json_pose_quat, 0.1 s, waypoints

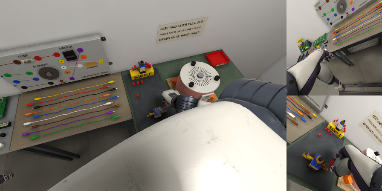R 302 -313 867, 0 0 -100, 96 -29 0, 5, tips 15 33 124, 16 61 125, 7 45 62, -10 42 56, -22 42 51. L 318 380 932, 0 0 -100, -100 0 0, 96, tips 15 12 123, 21 -106 124, 4 -106 125, -13 -107 122, -28 -104 102. Base. Head -34 60. Camera 104 -37 1525, 41 -28 -87, -56 -83 0
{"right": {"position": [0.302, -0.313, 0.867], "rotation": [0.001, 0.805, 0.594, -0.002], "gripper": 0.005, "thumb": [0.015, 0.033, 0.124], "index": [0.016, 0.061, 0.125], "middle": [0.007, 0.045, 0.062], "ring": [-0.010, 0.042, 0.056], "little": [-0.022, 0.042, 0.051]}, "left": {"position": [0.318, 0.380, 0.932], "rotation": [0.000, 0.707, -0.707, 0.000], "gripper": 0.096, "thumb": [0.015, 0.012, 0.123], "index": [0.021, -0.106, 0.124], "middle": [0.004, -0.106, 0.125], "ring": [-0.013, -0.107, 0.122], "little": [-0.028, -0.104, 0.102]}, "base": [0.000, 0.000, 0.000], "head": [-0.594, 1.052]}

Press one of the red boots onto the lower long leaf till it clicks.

{"right": {"position": [0.290, -0.318, 0.861], "rotation": [0.002, 0.799, 0.601, 0.001], "gripper": 0.000, "thumb": [0.017, 0.051, 0.117], "index": [0.019, 0.044, 0.118], "middle": [0.007, 0.045, 0.063], "ring": [-0.010, 0.042, 0.057], "little": [-0.021, 0.041, 0.052]}, "left": {"position": [0.319, 0.380, 0.932]}, "base": [0.000, 0.001, 0.000], "head": [-0.596, 1.050]}
